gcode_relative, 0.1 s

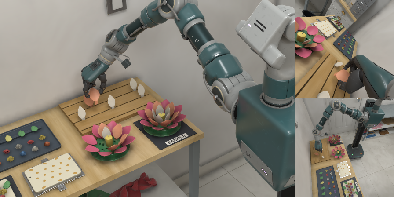R 330 -691 107, 6 -15 -99, 99 15 3, 24, tips 15 20 124, 15 72 125, 6 45 65, -10 41 58, -22 41 52. Base. Camera 659 681 1035, -30 -76 -57, -91 40 -5

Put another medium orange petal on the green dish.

G91 G1 X0.7 Y2.1 Z6.6 A0.0 B0.0 C1.2 S8.6
